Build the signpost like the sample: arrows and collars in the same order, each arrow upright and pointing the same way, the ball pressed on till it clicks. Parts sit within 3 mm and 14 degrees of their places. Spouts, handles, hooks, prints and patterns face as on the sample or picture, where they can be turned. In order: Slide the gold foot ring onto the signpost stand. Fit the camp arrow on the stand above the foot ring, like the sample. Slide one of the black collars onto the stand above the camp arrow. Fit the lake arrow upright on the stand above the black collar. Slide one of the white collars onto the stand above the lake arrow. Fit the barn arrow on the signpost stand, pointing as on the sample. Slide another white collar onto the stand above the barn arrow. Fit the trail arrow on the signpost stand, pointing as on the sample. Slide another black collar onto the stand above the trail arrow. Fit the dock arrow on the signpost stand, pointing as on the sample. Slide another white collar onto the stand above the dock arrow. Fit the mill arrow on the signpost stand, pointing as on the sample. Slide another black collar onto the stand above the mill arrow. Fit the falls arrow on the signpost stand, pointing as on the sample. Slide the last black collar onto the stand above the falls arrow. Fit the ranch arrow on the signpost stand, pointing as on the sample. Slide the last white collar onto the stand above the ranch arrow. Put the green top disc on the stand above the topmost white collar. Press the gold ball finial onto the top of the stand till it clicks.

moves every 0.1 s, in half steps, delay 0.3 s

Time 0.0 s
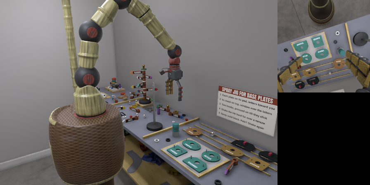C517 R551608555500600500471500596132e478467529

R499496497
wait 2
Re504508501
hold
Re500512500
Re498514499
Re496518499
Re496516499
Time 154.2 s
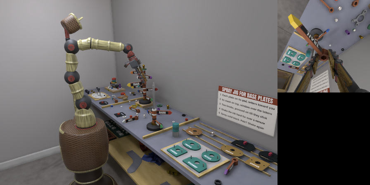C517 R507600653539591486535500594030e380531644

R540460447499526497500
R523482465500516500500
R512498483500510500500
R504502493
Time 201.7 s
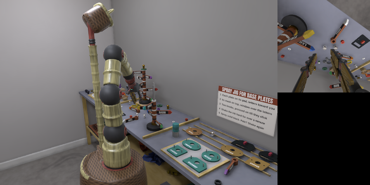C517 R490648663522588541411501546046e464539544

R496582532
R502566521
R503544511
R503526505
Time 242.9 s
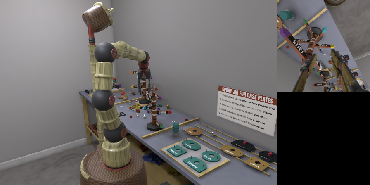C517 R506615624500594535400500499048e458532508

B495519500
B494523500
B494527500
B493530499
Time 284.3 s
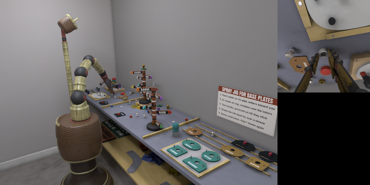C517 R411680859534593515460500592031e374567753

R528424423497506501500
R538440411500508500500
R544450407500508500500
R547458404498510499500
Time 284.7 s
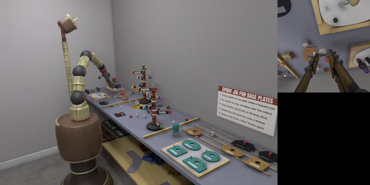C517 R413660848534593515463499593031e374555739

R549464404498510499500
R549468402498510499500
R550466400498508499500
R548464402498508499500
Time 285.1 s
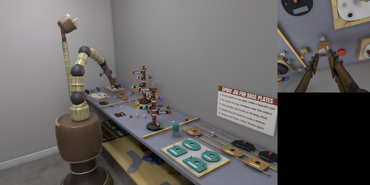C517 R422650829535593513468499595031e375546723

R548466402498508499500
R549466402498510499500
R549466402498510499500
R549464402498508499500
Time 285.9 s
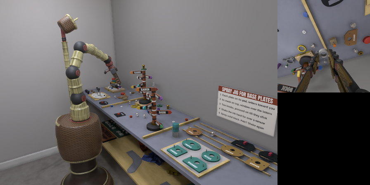C517 R442638791536593509478499598031e374536696

R549464402498508499500
R549466402498510499500
R551464403498510499500
R549466402498508499500
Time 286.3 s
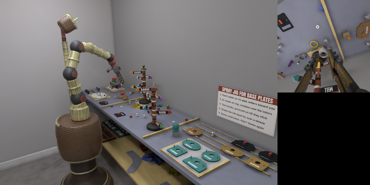C517 R454631768536593506485499599031e369534682

R549464402499508497500
R549464402499510497500
R549466402498510499500
R551466403498508499500
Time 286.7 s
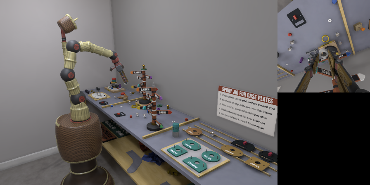C517 R464624748537593504490499600031e364533676

R552466401498508499500
R550464400498510499500
R550466400498510499500
R551466403499508497500
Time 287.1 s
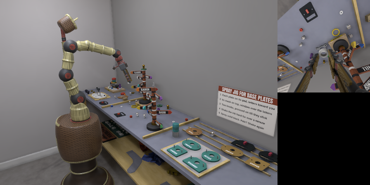C517 R473619730537593502496499600031e361532674

R552466401499508497500
R550464400498510499500
R550466400498510499500
R552466401498508499500
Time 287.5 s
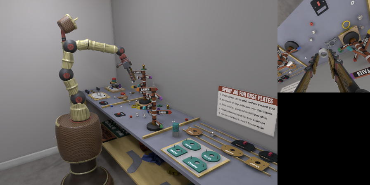C517 R485611707537593500502499600031e362532675

R550466400498508499500
R550466400498510499500
R550466400499510497500
R549466402499508497500
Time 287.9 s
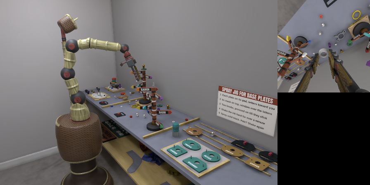C517 R496604687537593498508499600031e368531676

R549466402498508499500
R549466402498508499500
R551466403498508499500
R549468404499510497500
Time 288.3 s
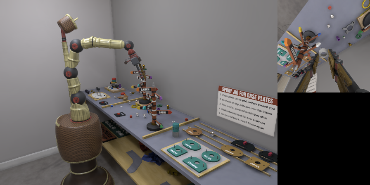C517 R506598666537593496514499599031e378532674

R545468409499510497500
R537470422
R530478438498506499500
R518492462
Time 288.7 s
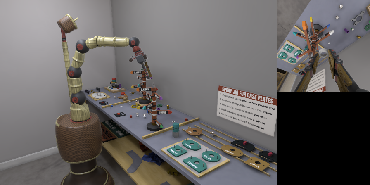C517 R516592649536593494520499598031e388533671

R508504482
R499504496
hold
hold
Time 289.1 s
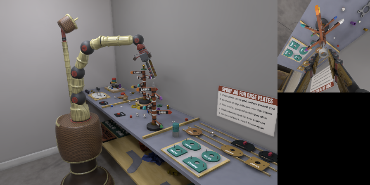C517 R523589634536593492524499597031e397535666

hold
hold
hold
R497496503
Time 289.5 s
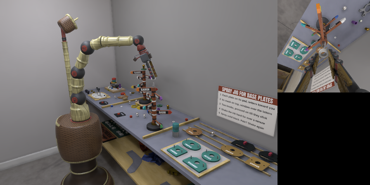C517 R523589634537593492524500597031e397535666

R496496507
hold
hold
hold
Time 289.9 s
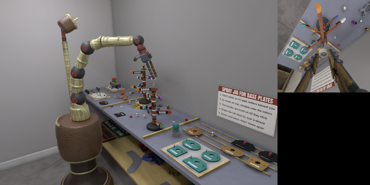C517 R523589634536593492524499597031e397535666

R496508501
R496520501
R497528501
R497524501
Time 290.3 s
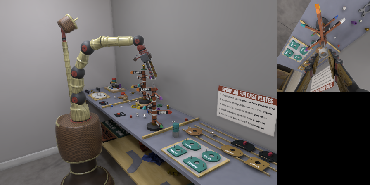C517 R523590635536593492524499597031e397535667

R496522501
R496520501
R497520503
R497520503
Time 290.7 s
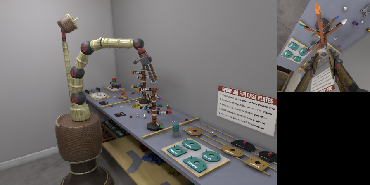C517 R523596634536593492524500597031e397536667

R497520501
R497518501
R497516501
R496514501500500500515
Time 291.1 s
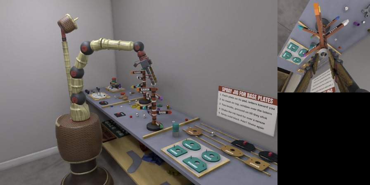C517 R523601635536593492524500597031e397536667

hold
R497500501
hold
hold
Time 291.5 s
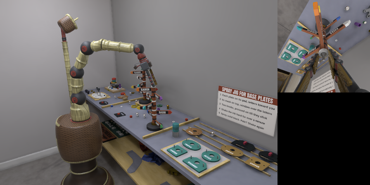C517 R523605634536593492524499597031e397536667

hold
hold
hold
R484484505
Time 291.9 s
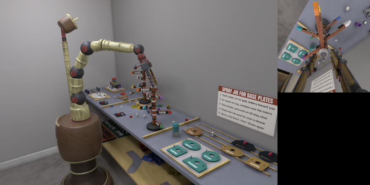C517 R523605634536593492524499597046e397536667

R469472511498498499500
R450454526499494497500
R439450542500488500500
R450464558500480500500
R475494568500472500518
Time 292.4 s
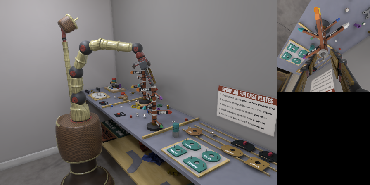C517 R519602636537593491523500597046e394535668

R502522574500466500500
R518536577502462501500
R524542577502460501500
R524542577501460498500
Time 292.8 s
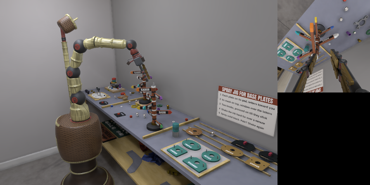C517 R511597649539592497507500600046e383532671

R522542576501460498500
R522542576503462499500
R524542577503462499500
R524542577503460499500
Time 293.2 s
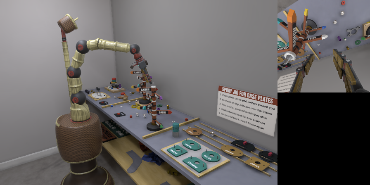C517 R517608667538592509474501597064e388534672

R522544576503460499500
R524542577501462498500
R525542575501462498500
R524542577503460499500
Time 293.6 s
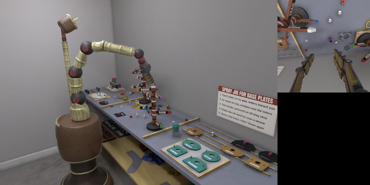C517 R523617683533592520448500585064e397537674

R522542576503460499500
R522542576503462499500
R523542574503462499500
R523542574503462499500
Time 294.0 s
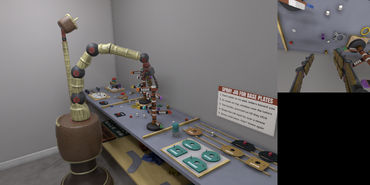C517 R529627700527592529426500567064e408541677

R523542574503462497500
R523542574503462499500
R522542576503460499500
R525542575503460499500
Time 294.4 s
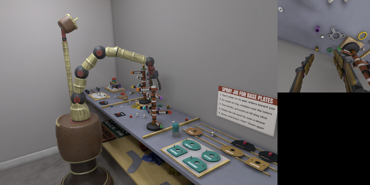C517 R534635714519592536412500547064e417546680

R523544574503462499500
R523544574503462499500
R520550576503464499500
R519560573503466499500
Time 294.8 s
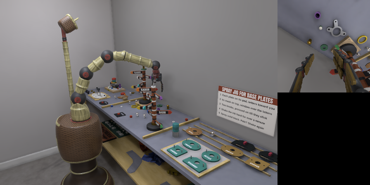C517 R539645730508591540402500519064e431556685

R516574564503472499500
R509584551503480499500
R504580535503488499500
R499566523
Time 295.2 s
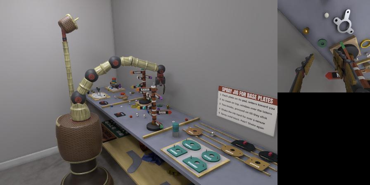C517 R545660748496591542400500491064e447573695

R496544511
R496526505501500498500
R498508499
hold
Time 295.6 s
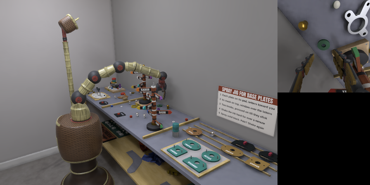C517 R545674754494591542401500485064e452580699

hold
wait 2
R499496496
R500496494
hold
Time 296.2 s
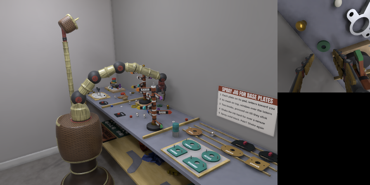C517 R545677754494591542401501485064e452582699

hold
hold
R498506499
R497518503
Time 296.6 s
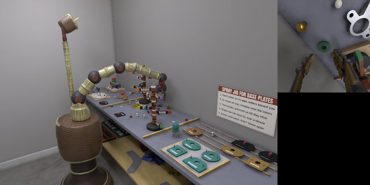C517 R546677754494591542401501485064e452582699

R496534505
R496542507
R496538507
R496528505
R497516503
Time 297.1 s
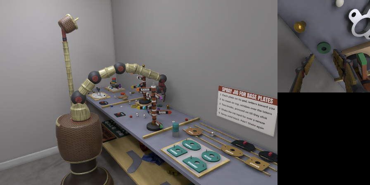C517 R545682755494591542401501485064e453585700

R496510501
R498504499
hold
hold
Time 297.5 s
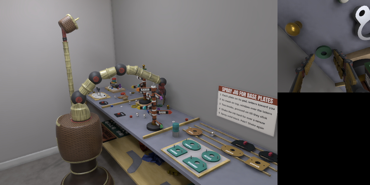C517 R545688756494591542401501485064e454587701

R499496497500500500485
hold
hold
hold
hold
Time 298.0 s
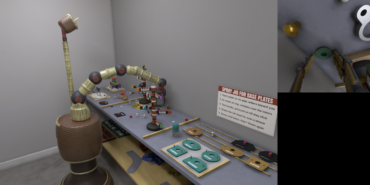C517 R545689756494591542401500485064e455587701

hold
hold
R499498497502500501493
R499498497502500501504
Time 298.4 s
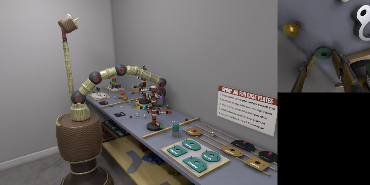C517 R545689756494591542401500485055e455587701

hold
hold
hold
hold
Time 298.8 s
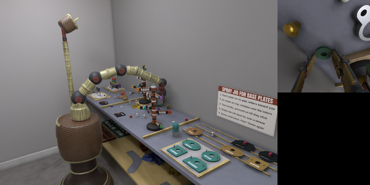C517 R545689756494590542401500485055e455588701

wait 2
R497480495
R499460489
R500426481
R499404470500502500500
R498390460500506500500
R494394452500512500500
R489402442499518502500
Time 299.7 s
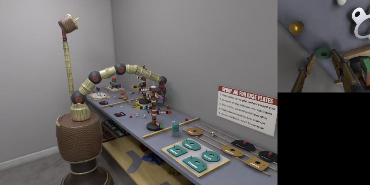C517 R545682754494590543401500485055e453584699

R486408431499524502500
R483420419500530500500
R480430410500534500500
R477436407499538502500
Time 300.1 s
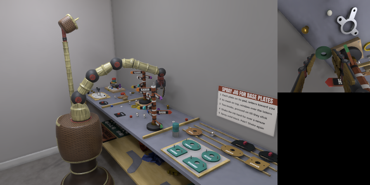C517 R544658743499590543400500496055e443568691

R479436407497538501500
R479434407497538501500
R480432410497538501500
R480432410500538500500
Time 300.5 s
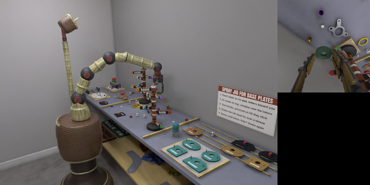C517 R540644724510590542403500522055e429555682

R482430411500540500500
R484428411499540502500
R483424413497538501500
R485424416497538501500
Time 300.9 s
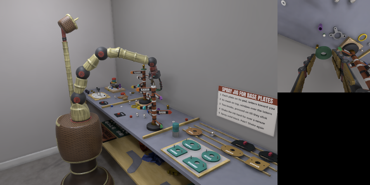C517 R536630705521590538413500549055e416545676

R486420416498538499500
R487422414498538499500
R487424414500540500500
R485428414499540502500
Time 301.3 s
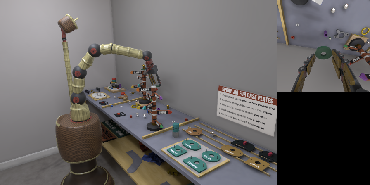C517 R532614687531590530430500572055e406540672

R482432409497538501500
R481438406498538499500
R480444404500540500500
R479448401498540499500
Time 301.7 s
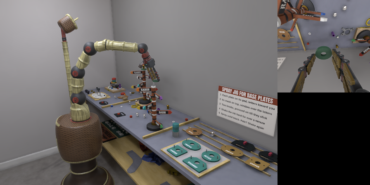C517 R530599668538590520454499589055e399537669

R478452403497538501500
R478462416498532499500
R484472432498526499500
R488488457500518500500
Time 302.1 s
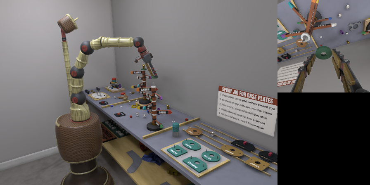C517 R526589650542590510477499597055e396535667

R492502479
R495506494497502501500
hold
hold
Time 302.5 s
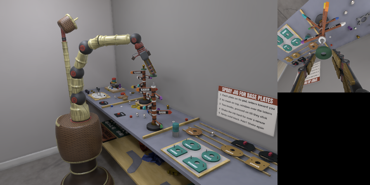C517 R523584634543590502497499600055e395535665

hold
hold
hold
R497498503
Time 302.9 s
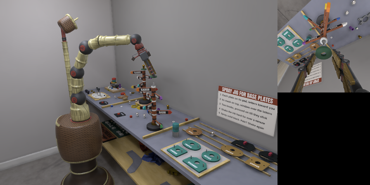C517 R522585634542591501498500600055e394535665

R496496505
R494496505
R495496503
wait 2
R497512501
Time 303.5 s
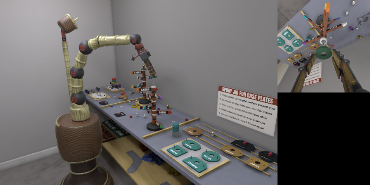C517 R522585634542591501497500600055e394535665

R497528501
R497542501501500498500
R497542501
R495538503
